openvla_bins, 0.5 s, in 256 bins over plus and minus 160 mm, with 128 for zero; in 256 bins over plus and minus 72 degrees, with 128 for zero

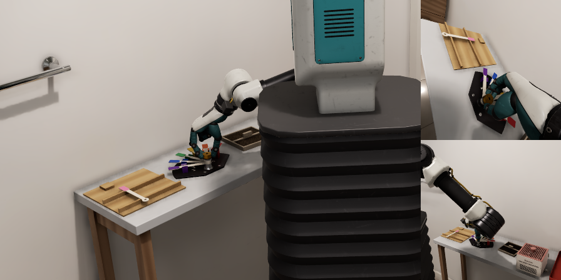R -9 37 1984, 9 92 38, -98 1 20, 17, tips 14 30 124, 24 63 125, 5 61 125, -10 43 56, -22 42 51. Base. Camera 840, -9 -92 -38

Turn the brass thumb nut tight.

128 128 128 137 218 166 4 129 128 129 128 128 128 128 127 128 128 128 128 128 128 128 128 128 128
